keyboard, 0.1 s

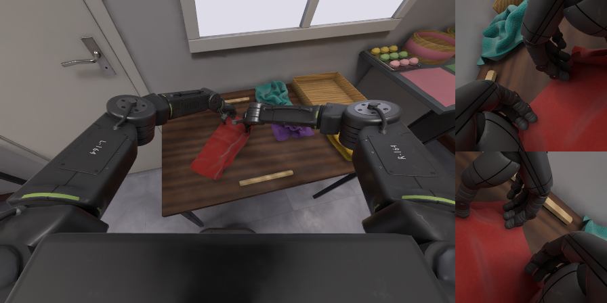R 88 559 489, 1 100 0, -3 0 100, 44, tips 12 11 105, 18 68 105, 4 67 105, -10 68 102, -23 70 92. L 6 559 532, 0 100 0, -71 0 -70, 44, tips 13 -11 105, 17 -67 105, 3 -68 106, -10 -68 102, -23 -70 92. Base. Head 0 58. Camera 1337, 0 85 53, 100 0 0

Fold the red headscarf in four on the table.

R> f1 L> f2
